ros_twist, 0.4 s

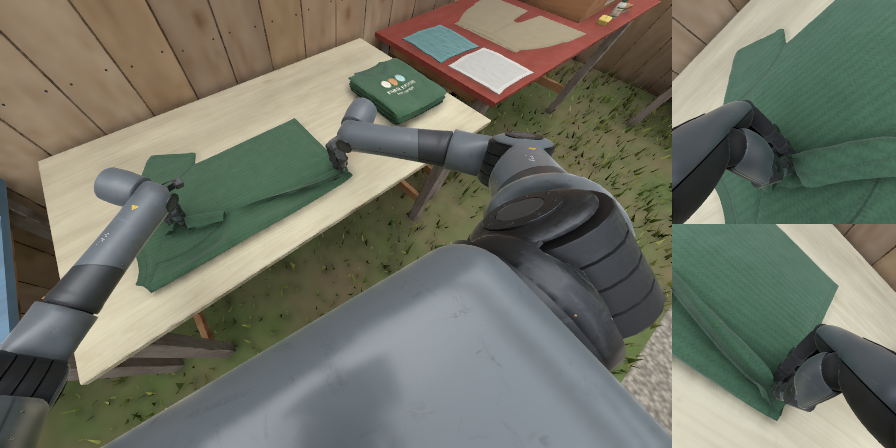R 589 -323 835, -25 -4 -97, 96 15 -25, 1, tips 17 37 124, 24 54 126, 6 56 125, -13 54 122. L 644 185 838, -26 -3 -97, -96 -12 26, 0, tips 15 -39 123, 24 -53 125, 6 -54 124, -13 -54 122. Base. Camera 107 -33 1451, 42 -24 -87, -50 -87 0

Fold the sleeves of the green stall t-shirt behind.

right_twist: {linear: {x: 0.000, y: 0.000, z: 0.000}, angular: {x: 0.00, y: 0.00, z: 0.00}}
right_gripper: {position: 0.038}
right_thumb: {thumb_x: -0.002, thumb_y: -0.049, thumb_z: 0.007}
right_index: {index_x: 0.004, index_y: 0.043, index_z: 0.001}
right_middle: {middle_x: 0.000, middle_y: 0.032, middle_z: 0.000}
right_ring: {ring_x: -0.002, ring_y: 0.022, ring_z: -0.001}
left_twist: {linear: {x: 0.000, y: 0.000, z: 0.000}, angular: {x: 0.00, y: 0.00, z: 0.00}}
left_gripper: {position: 0.038}
left_thumb: {thumb_x: -0.002, thumb_y: 0.049, thumb_z: 0.008}
left_index: {index_x: 0.003, index_y: -0.040, index_z: -0.001}
left_middle: {middle_x: 0.000, middle_y: -0.029, middle_z: 0.000}
left_ring: {ring_x: -0.003, ring_y: -0.026, ring_z: -0.003}
cmd_vel: {linear: {x: 0.000, y: 0.000}, angular: {z: 0.000}}
